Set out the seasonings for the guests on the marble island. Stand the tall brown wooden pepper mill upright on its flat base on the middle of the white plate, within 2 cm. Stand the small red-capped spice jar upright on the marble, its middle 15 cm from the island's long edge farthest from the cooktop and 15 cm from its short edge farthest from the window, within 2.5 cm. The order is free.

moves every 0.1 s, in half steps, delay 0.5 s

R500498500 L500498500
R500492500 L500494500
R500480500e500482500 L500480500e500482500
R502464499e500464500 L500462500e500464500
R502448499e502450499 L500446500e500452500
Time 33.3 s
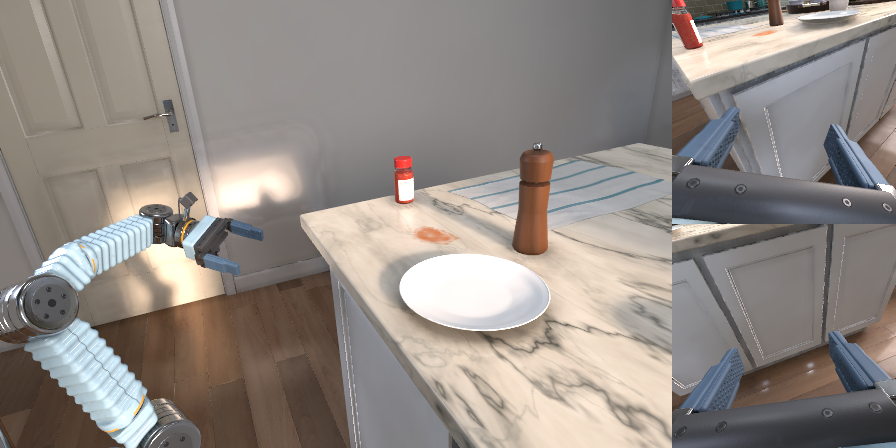C522 R409606274593535504506497400094e291607315 L444598458592523469463528411094e368587400

R500442500e503450501 L500444500e500454500
R501442502e503452501 L502444499e500454500
R501450502e500454500 L503450501e500454500
R501454502e500454500 L501452502e500454500
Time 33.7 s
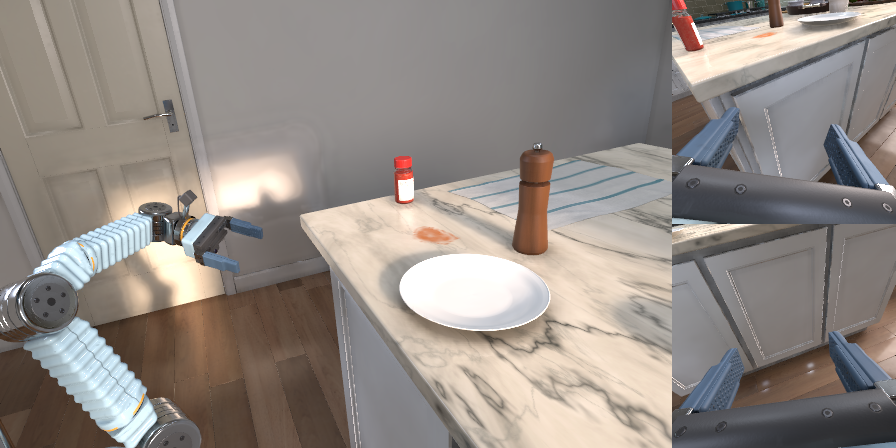C522 R409603274594535504506497400094e292606315 L444596458592523469463528411094e368586400

R500456500e498456501 L500456500e500454500
R500466500e496458500 L500468500e500454500
L502484499
hold
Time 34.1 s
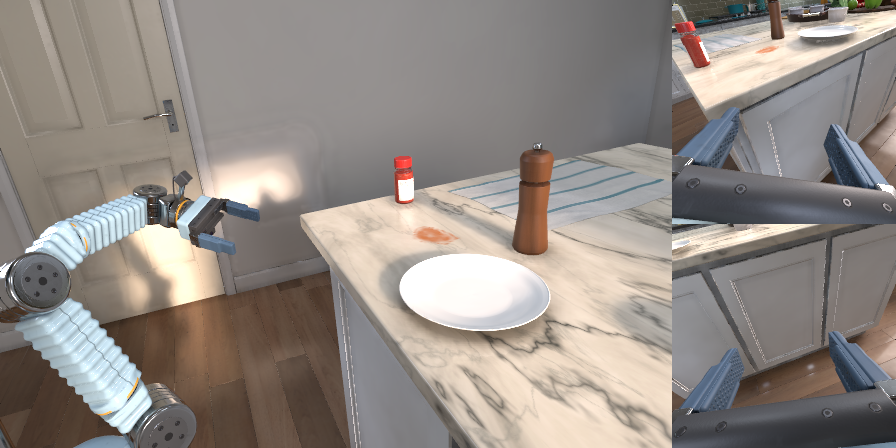C522 R409592274593535504506497400094e292594315 L444584458592523469463528411094e369574400

L500498500
hold
hold
L505498502498500501491
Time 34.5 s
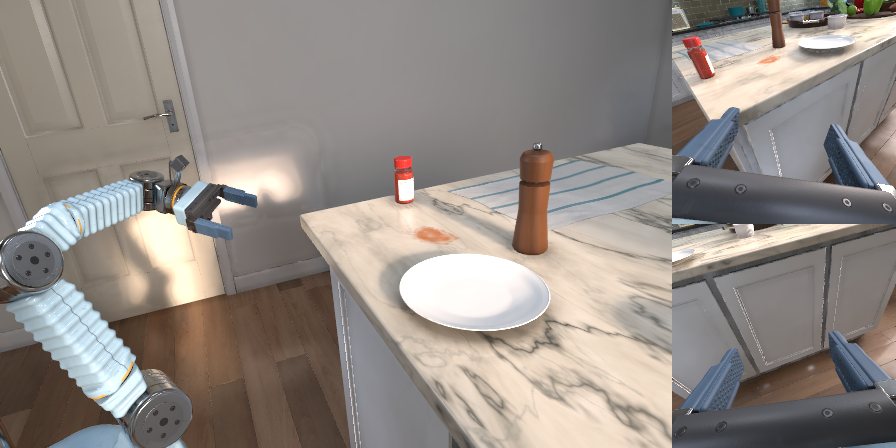C522 R409585274594535504506497400094e291587315 L444578458592523469463528412094e369566400

L524492512496498505500
L549486522492494511500
L577480537487490518500
L595476546485486523500
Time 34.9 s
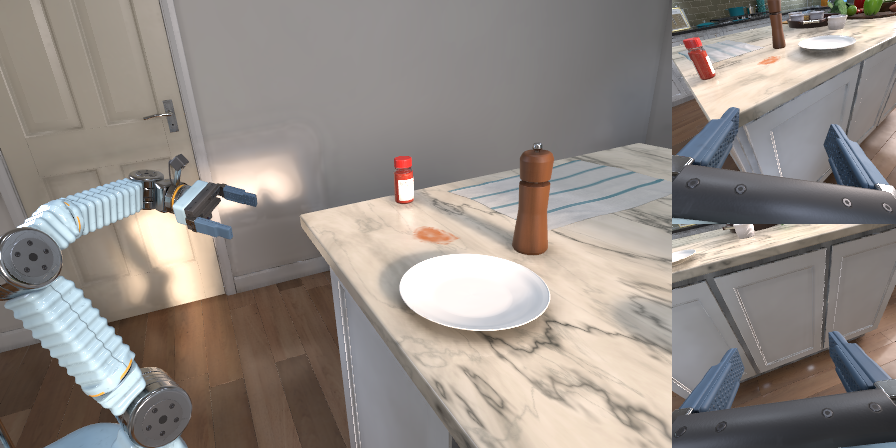C522 R409586274593535504506497400094e291587315 L444578458592523469463528411094e369566400

L603474553484482526500
L606472554485480528500
L606472554490476528500
L607474551491472527500
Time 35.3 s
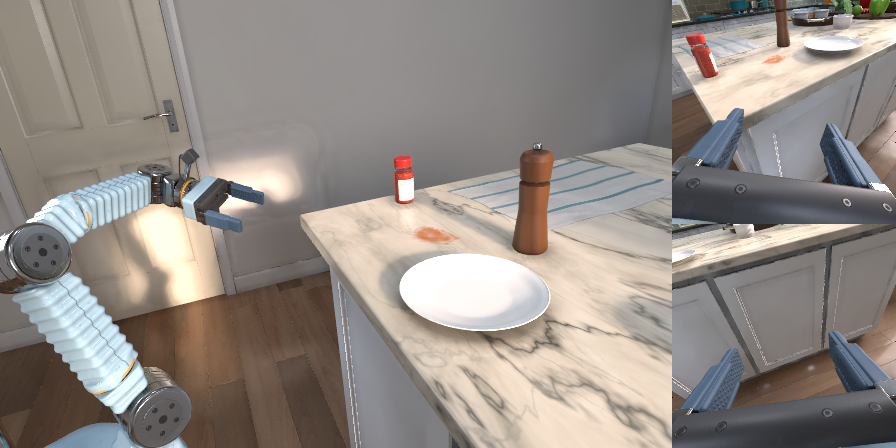C522 R409586274594535504506497400094e291587315 L452576462591528471464521409085e374564404

L608476548495470525500
L610478545496468522500
L611482542498466521500
L608486535497466517500
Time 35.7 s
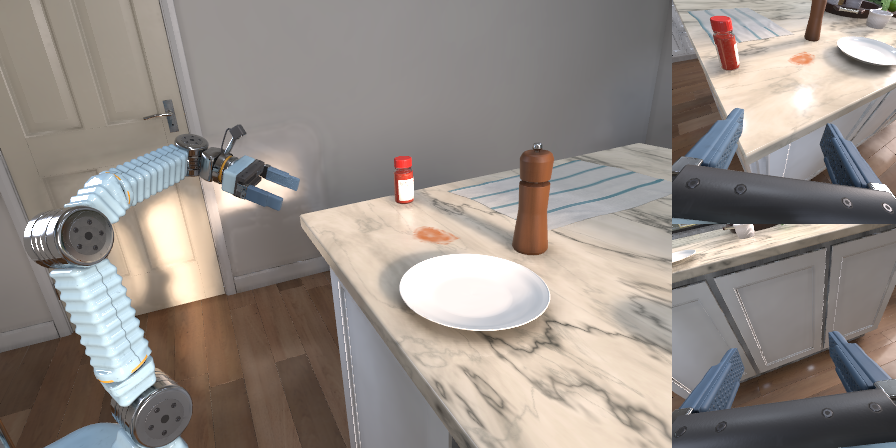C522 R409586274594535504506497400094e291587315 L472571473588543478473506404085e389562414

L593488529500470513500
L575490520502476508500
L552492514503482505500
L535494507501488502500
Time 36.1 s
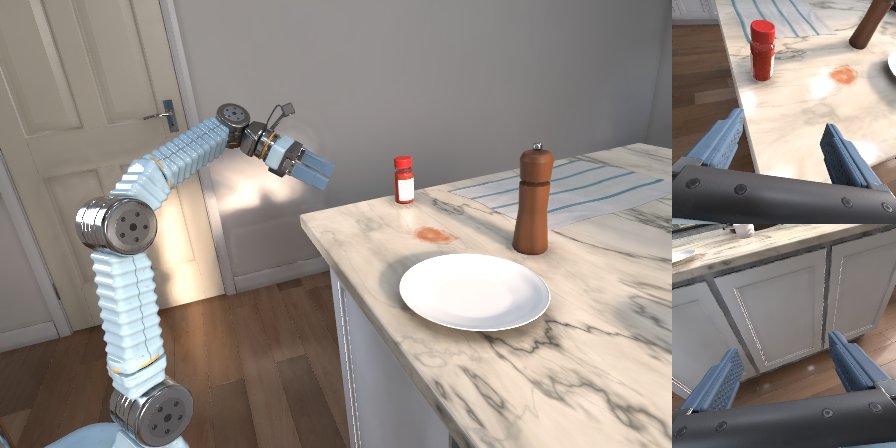C522 R409586274594535504506497400094e291587315 L493568481582557494493500400085e403563423

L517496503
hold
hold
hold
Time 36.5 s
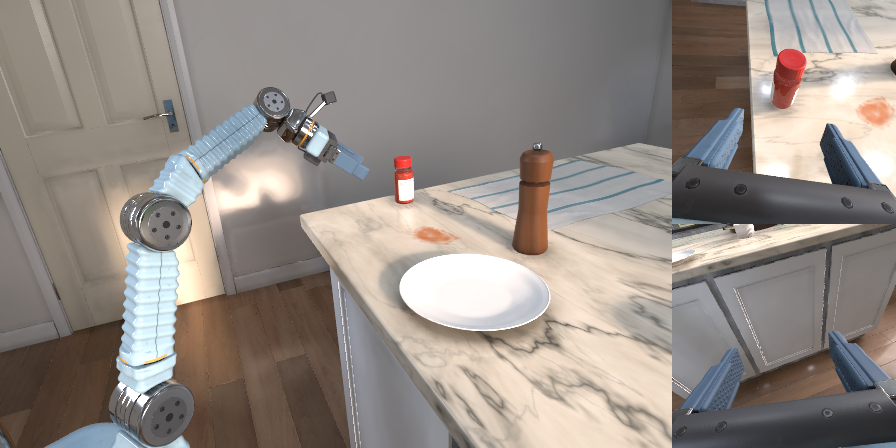C522 R409586274593535504506497400094e291587315 L509567486577563507510500400085e413566432

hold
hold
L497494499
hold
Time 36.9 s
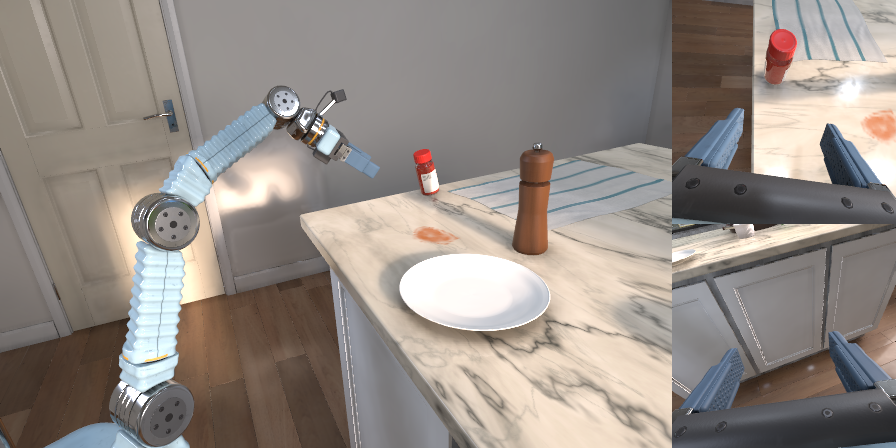C522 R409586274593535504506497400094e291587315 L511567486577563509512500401085e414567433

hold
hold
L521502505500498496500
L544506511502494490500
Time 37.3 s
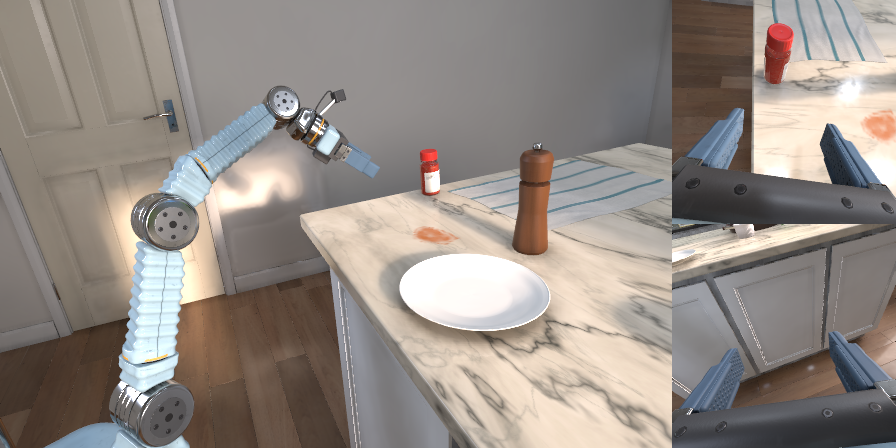C522 R409586274593535504506497400094e291587315 L511566486577563509512500401085e414567433

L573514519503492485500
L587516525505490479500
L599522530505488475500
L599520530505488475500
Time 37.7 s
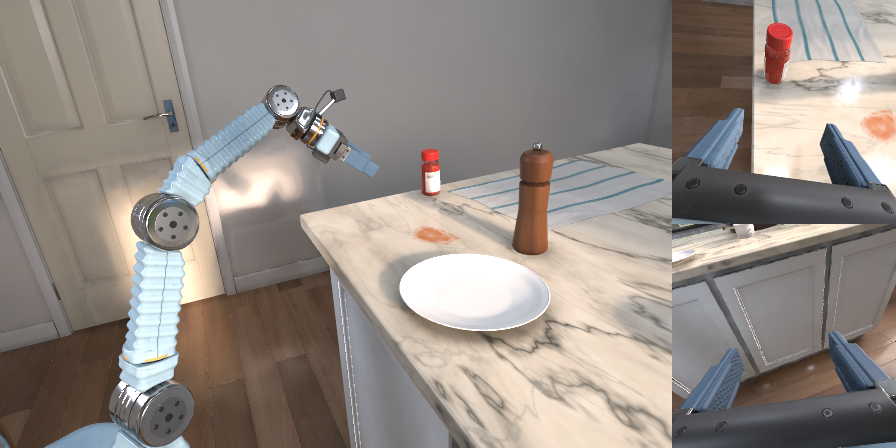C522 R409586274593535504506497400094e291587315 L512566487578562510513500401085e415567433

L592516527505490479500
L584512524503494485500
L572510517502496490500
L556508514501498493500
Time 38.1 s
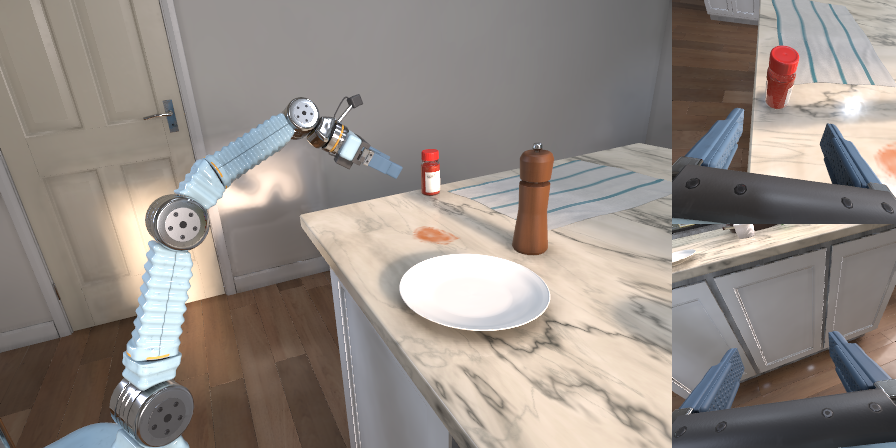C522 R409586274593535504506497400094e291587315 L526569491583554515518500402085e418569436

L539502510
L523500506
L511496503502498499500
L503496501
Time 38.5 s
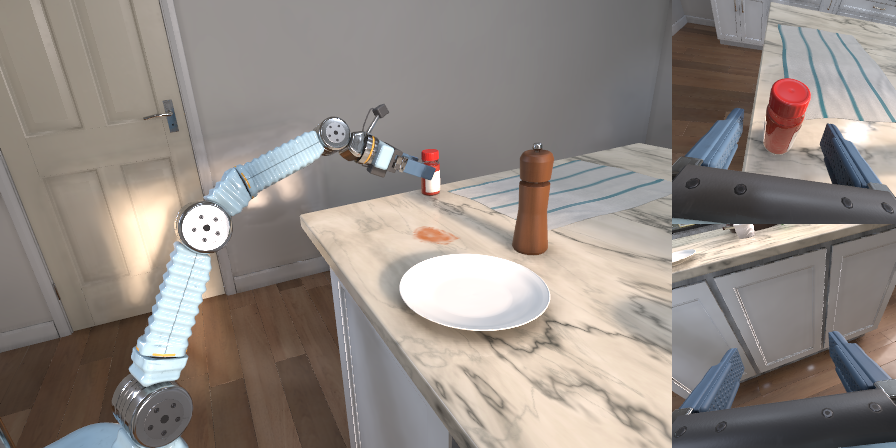C522 R409586274593535504506497400094e291587315 L543573496588544521523500403085e427575443

hold
hold
hold
hold
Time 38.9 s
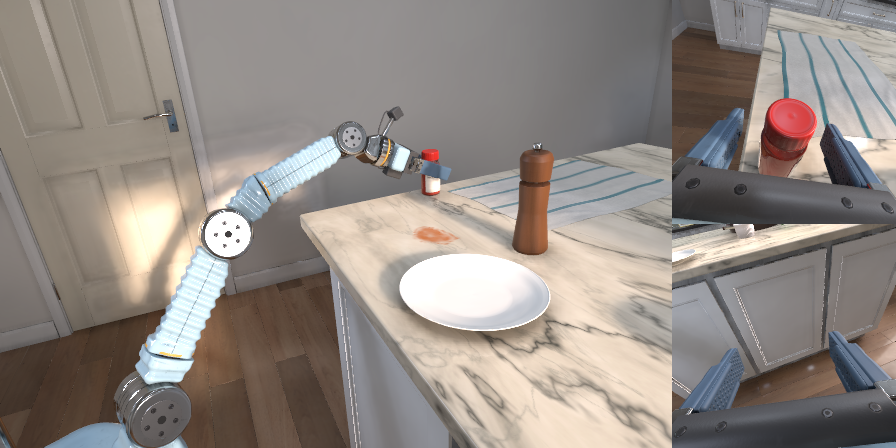C522 R409586274593535504506497400094e291587315 L551575498588542522524500403085e436581446

hold
L497494499
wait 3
L497496499500500500460
L497496499500500500460
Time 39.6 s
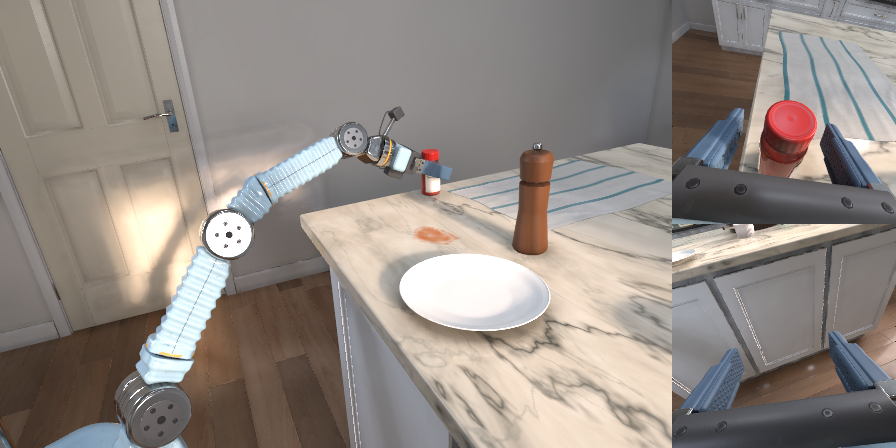C522 R409586274593535504506497400094e291587315 L551575498588541523525500403085e436581446

L497496499500500500460
L499496498500500500460
L499496498500500500460
L499496498500500500490
L495486494500502500490
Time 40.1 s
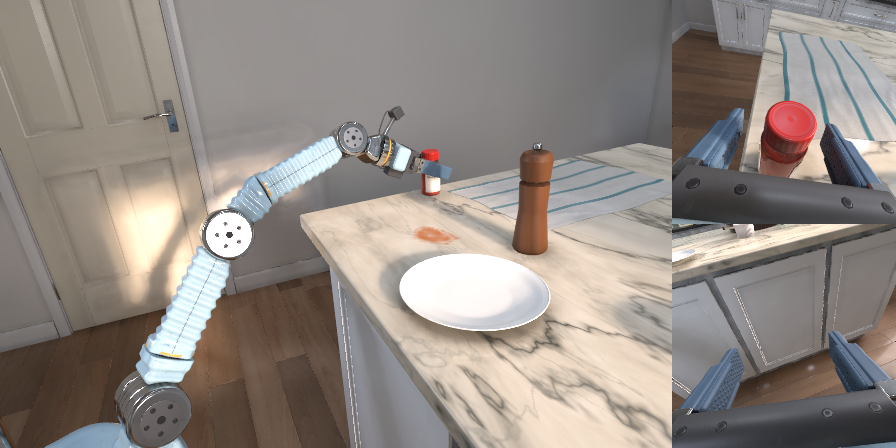C522 R409586274593535504506497400094e291587315 L551575498588542523525500403077e436581446

L486470487500502500490
L468456469499502498500
L447456444499504498500
L430464421
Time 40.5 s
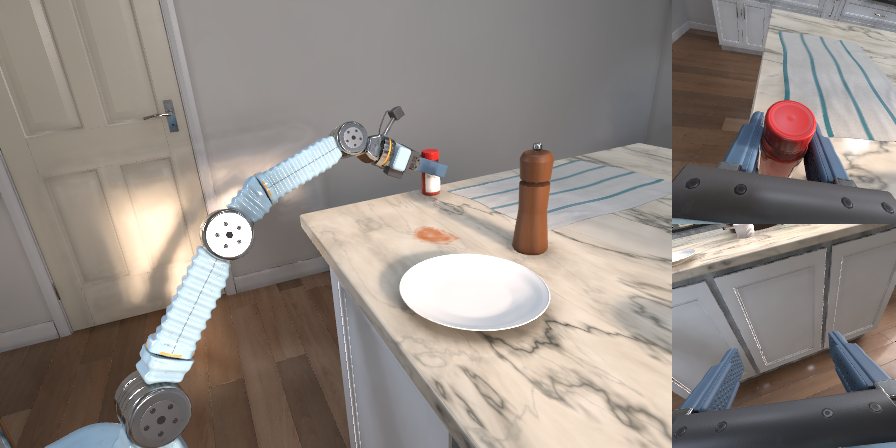C522 R409586274593535504506497400094e291587315 L551575498588542523525500403044e437581446

L422478409500506500500
L422490405
L424498404501504502500e407456419
L432500407499504503500e421468424
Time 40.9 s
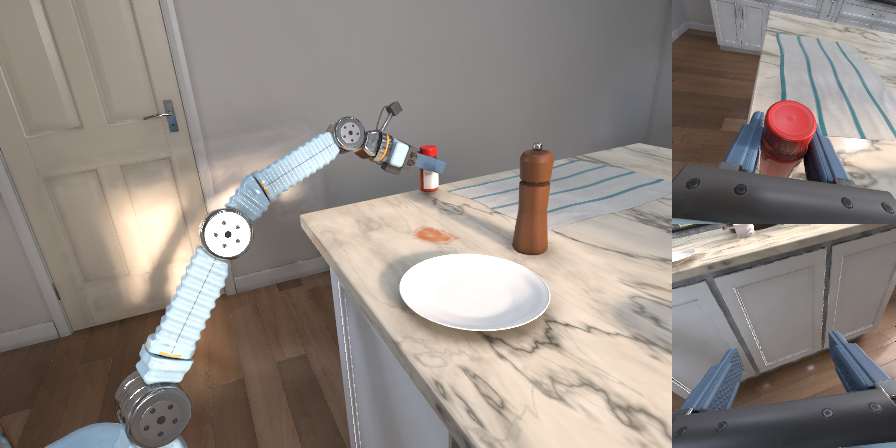C522 R410586274593535504506497400094e291587315 L548570494588541521524500403044e431576443

L446504420
L459506438
L473504456
L484500472
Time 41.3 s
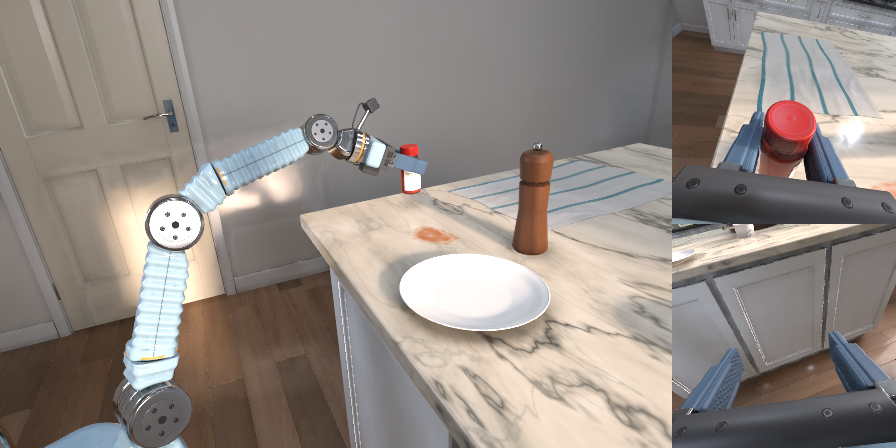C522 R409586274593535504506497400094e291587315 L535567480589541519521500402044e415567432

hold
L496498497
hold
hold
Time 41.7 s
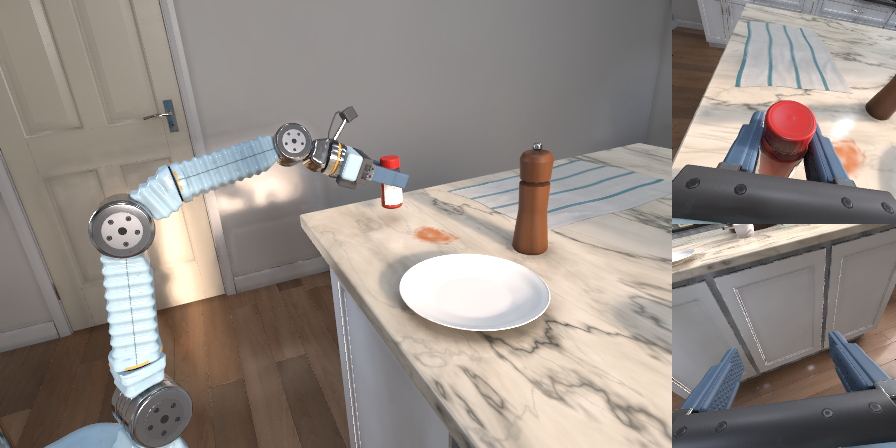C522 R409586274593535504506497400094e291587315 L524568464589541518520500402044e402562419

L500496500
hold
hold
L501498502
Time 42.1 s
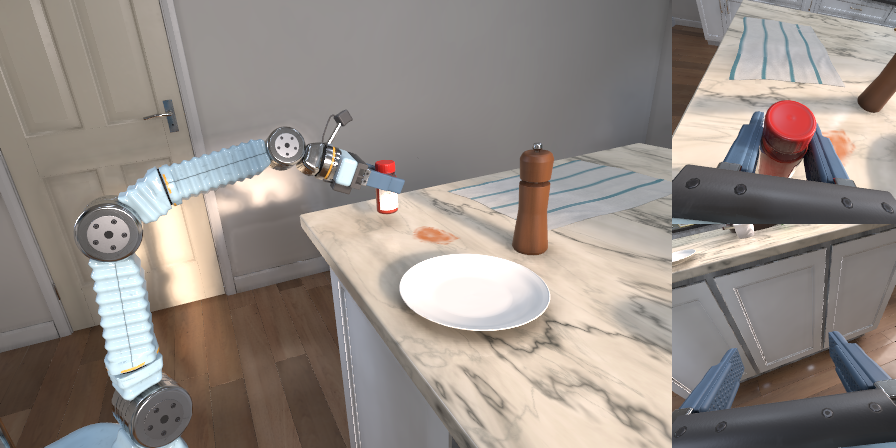C522 R409586274593535504506497400094e291587315 L522568460589542517519500402044e399562417

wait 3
L498510496
L498522496
L498526496
L499522498
